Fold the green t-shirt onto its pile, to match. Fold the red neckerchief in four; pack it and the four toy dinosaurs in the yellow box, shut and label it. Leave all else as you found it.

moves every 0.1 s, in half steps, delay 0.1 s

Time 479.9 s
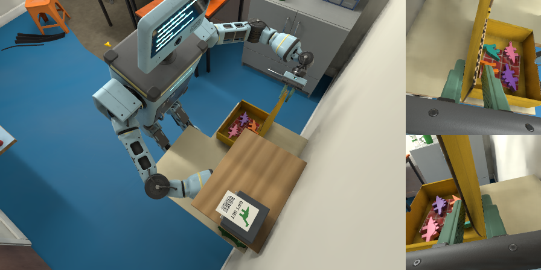C563 R551757361556521580582500442024e446727309 L593745422453557433418500558024e560709509

hold
hold
hold
R500500500500500500495 L500500500500500500494
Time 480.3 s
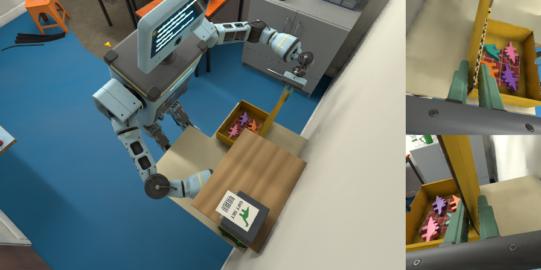C563 R551757361556521580582500442014e446727309 L593745422453557433418500558014e560709509

hold
hold
hold
R499500502500506500500 L499500502500494500500
R499500502500512500500 L499500502500486500500
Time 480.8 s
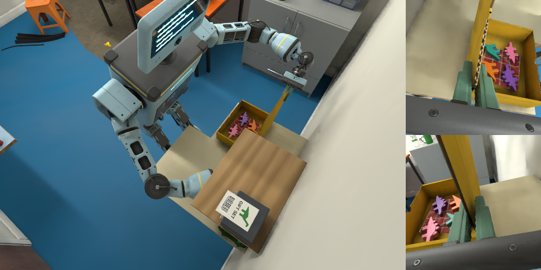C563 R551757361558521579581500441008e445727308 L593745422454558432417500556006e560709510

R496500502500520500500 L496500502500480500500
R496500502500526500500 L495498504500476500500
R496500502500530500500 L495500504499472502500
R496500505500530500497 L493500502499468502500
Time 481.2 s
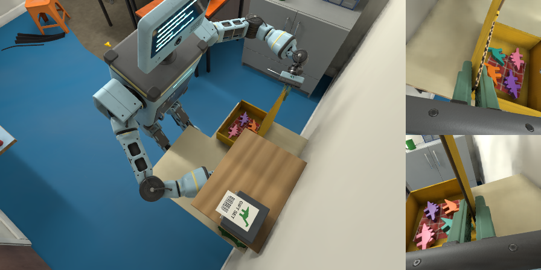C563 R550758362571521567569500427008e439728306 L592745423467557425409500541007e556707519

R495500506500532500500 L493500502500468500500
R498500503500532500505 L493500502500468500500
R499500504502532501500 L494500501500468500500
R499500507503532500500 L494500501500466500500
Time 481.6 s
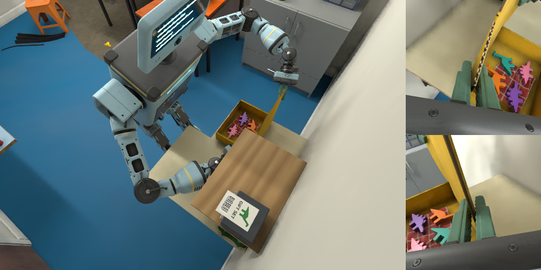C563 R549757363585521549550500413008e436726304 L591745423486558420402500518008e551703527

R498500509500532500500e506500502 L493500499499466502500
R498500509500532500500e511504506 L493502499499468502500
R501500508500532500500e517510511 L494502498502468501500
R501500508500532500500 L492502497502468501500
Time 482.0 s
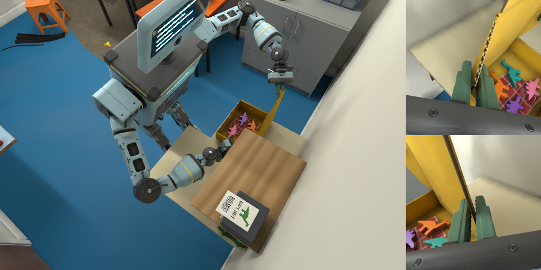C563 R548757364595521524524500403008e437727305 L589745423508558419401500490008e547699533

R501500508500530500500 L492502497500470500500
R501500508500528500500 L492502497500472500500
R502500507502522501500 L494500498500478500500
R504500505502516501500 L497500498499486502500
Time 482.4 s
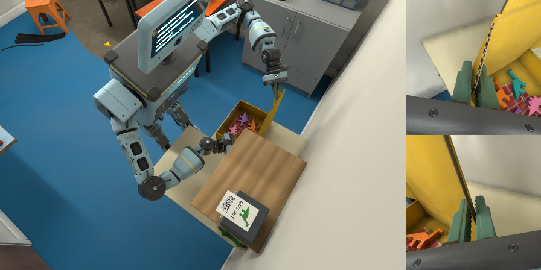C563 R548757365598521507507500400008e440731308 L588745423522558421404500473007e545697535

L500500497500492500500
hold
hold
hold
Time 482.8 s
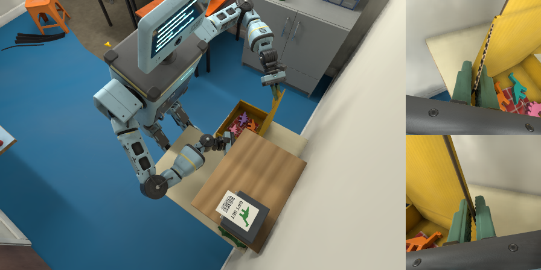C563 R548757365598521503503500400008e441732309 L588745423525557422405500469007e545697535

R505500506500508500505 L498504499502492501503
R507500511500516500500 L496504499502484501500
R504500511500522500500 L494502498500478500500
R503500510500526500496 L495502496500474500500
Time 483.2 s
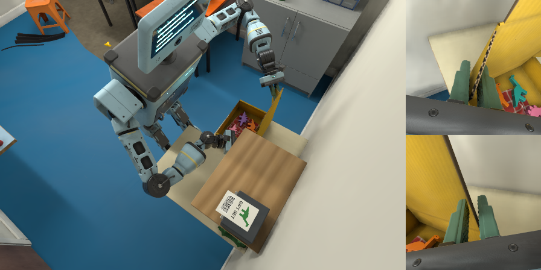C563 R548757366597521493493500400014e444735313 L587745423533558425408500460011e545697535

R504500511501528498500 L495502496500470500500
R505500509501532498500 L496502495502468501500
R505500509500532500500 L496500495502466501500
R505500509500532500500 L498500496501466498500
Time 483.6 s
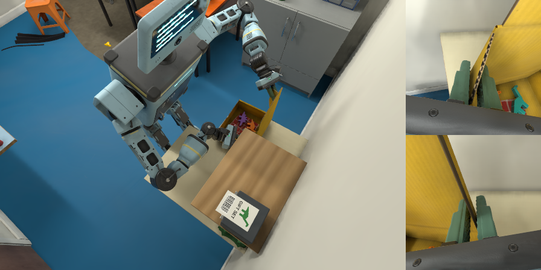C563 R549757367593521471470500404010e451742322 L586745422548558434420499440011e547700533

R504500508500532500500 L498500493501466498500e523524470
R504502508500532500500 L498502493500466500500
R507502508500532500500 L499500494500466500500
R507502508500532500500 L499502494501466498500
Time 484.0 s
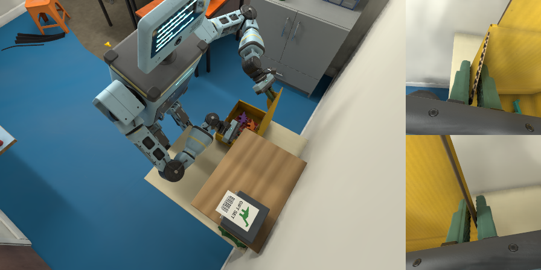C563 R549757368584521450448500414010e457747334 L585745421563558448437499423011e551705526

R505500506500532500500e536506558 L499500494501468498500
R505500506502528501500e534502554 L499500494502470501500
R505500506500524500500 L501500496502474501500e522522456
R505502506500520500500 L500502497501480498500
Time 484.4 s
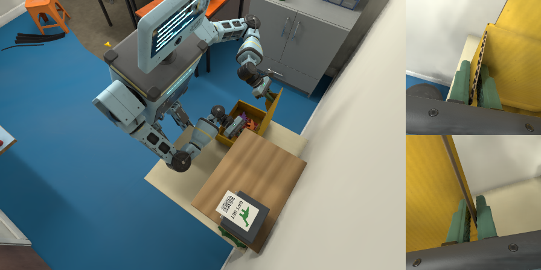C563 R550757369571520433431500427010e464748345 L584745420572558462454499411011e556712517

L500500497501488498500e513504477
R503500502
hold
R502500501500500500500
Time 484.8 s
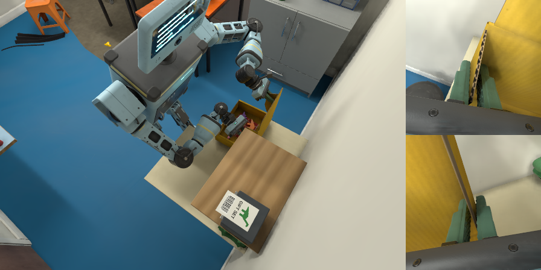C563 R550758370568521430428500430010e465748348 L584745420575557466459500409011e557712514

L502500501500498500503
R502500501500504500500 L500502500500494500500e507498488
R502500504500510500500 L500502497502488501495e515492474
R504500505500516500500 L501502496502480501500e520496455
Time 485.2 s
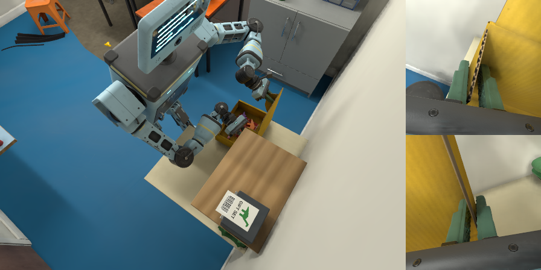C563 R550757370566521427426500433010e466748350 L584745420576558469463500407012e559711512

R505500504500524500500 L502500494500472500500
R503500502500526500500e513508558 L498500493500468500500
R503500502502524501500 L498502493502466501500e517518429
R503502502502522501500 L498502493502468501500e517506432
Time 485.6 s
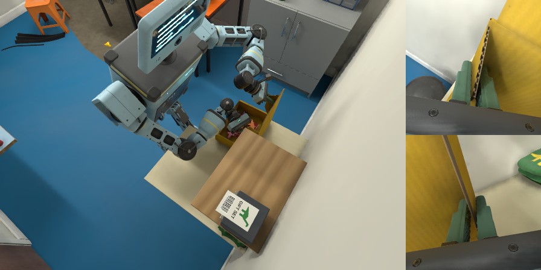C563 R551757370552521417415500447010e469749361 L584745419581558487484499401008e563714499

R505500504500520500500 L499500492500470500500e516496437
R503502502500516500500 L499500494500474500500e513492447
R502500501500510500500 L501500496503480500500
L500500497503488500500e504496475
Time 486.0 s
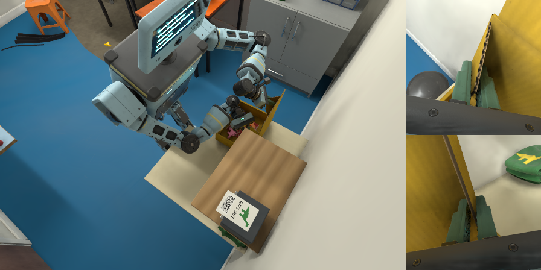C563 R552757371542521412410500457010e472747367 L584745417582557502503500400008e565713489

hold
L500498500500498500500
L500502500
hold
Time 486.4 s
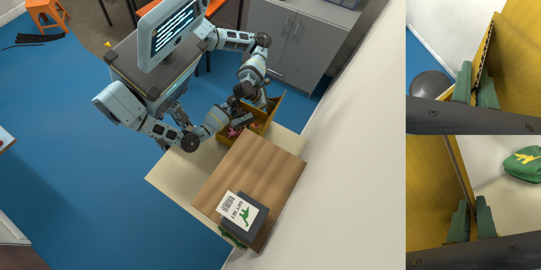C563 R551757371541521411409500458010e472746367 L584745417582557504505500400008e565713487

R502500501500500500504 L500500500500502500506
R500500500500494500500 L502500501500508500500e502488514
R498500499500488500508 L500500503500516500514e502478527
R496500499500482500500e474524478 L499500504500524500500e501470541
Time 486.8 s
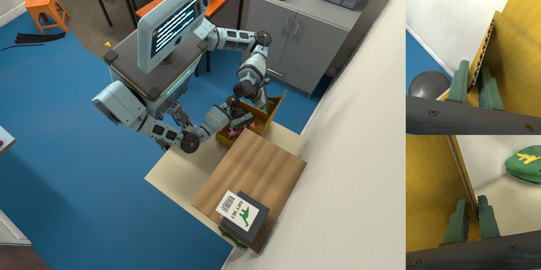C563 R551757371545521413411500454023e471747365 L584745418582557499499500400023e566711490

R494500501500478500507e466530479 L498500506500530500507e497466553
R494500501500478500500 L497500508500532500500
R494498501498478499508 L497498508500532500508
R494500501498478499500 L497500508499532502500
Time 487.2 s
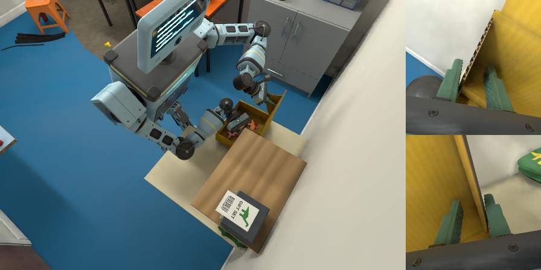C563 R550757371559521422420500439038e465752358 L583745419579557480476501403038e564705503

R496500499500478500500 L497500508499530502500
R496500499500484500500 L497500508500524500500
R497500500500490500500 L498500503498516499500
L499500502498508499500
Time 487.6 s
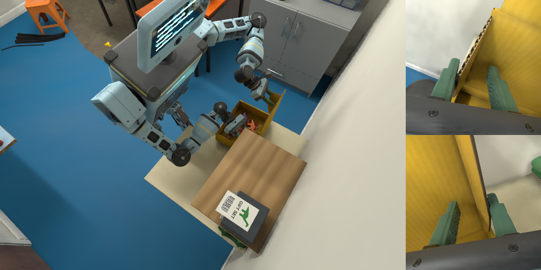C563 R549758371569521430429500430038e461753352 L583745420575557466459500409038e560703513

R500500500500498500505 L500500500500502500505
hold
hold
R500500500500500500497 L500498500500500500497
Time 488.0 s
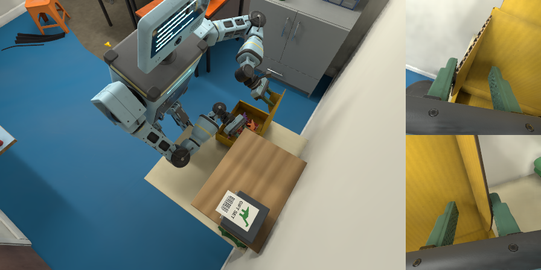C563 R549758371569521431429500429043e461753351 L583745420574557465458500409043e560702514

hold
L500500500
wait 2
R500500500500500500507 L500500500500500500507
hold
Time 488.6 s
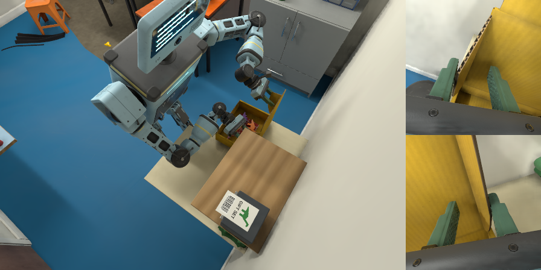C563 R549758371569521431429500429047e461753351 L583745420574557465458500409042e559702514

hold
hold
R500500500500500500514 L500500500500500500515
hold
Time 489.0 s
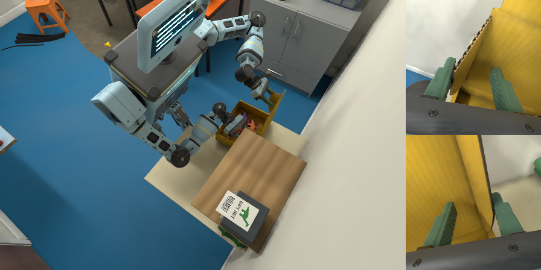C563 R549758371569521431429500429061e461753351 L583745420574557465458500409061e559702514

hold
hold
R500500500500502500515 L500500500500500500514
hold
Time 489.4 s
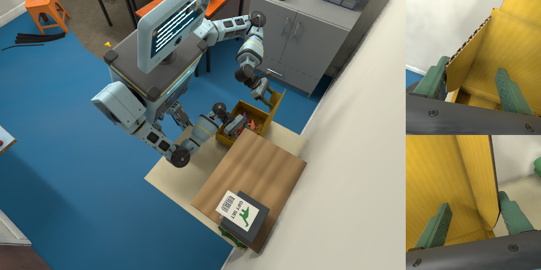C563 R549758371569521431429500429076e461753352 L583745420574557465458500409076e559702514

hold
hold
R500500500500498500507 L500500500500500500508
hold
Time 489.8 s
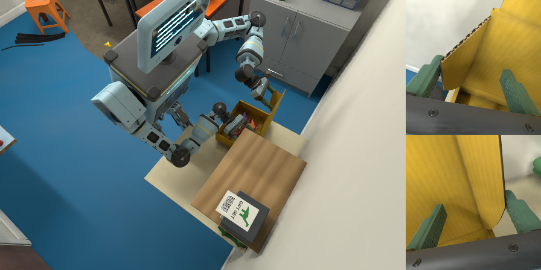C563 R549758371569521431429500429084e461753352 L583745420574557465458500409085e559702514

hold
hold
R500496500 L500498500
R501482498500502497500e493494509 L501482498498500499500e492506504
